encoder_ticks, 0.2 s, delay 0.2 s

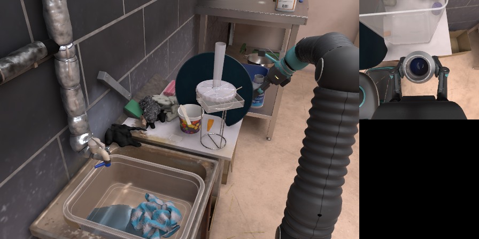R joints 84 11 98 40 69 -95, 253 -503 738, 61 -4 -79, -6 -100 0, 59. Torso joints 151. Camera 217 509 1261, 25 -79 -56, -95 -32 2
3006,2176,3163,2506,2834,967,59,151

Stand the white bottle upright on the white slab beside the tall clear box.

3008,2180,3166,2507,2833,956,49,151
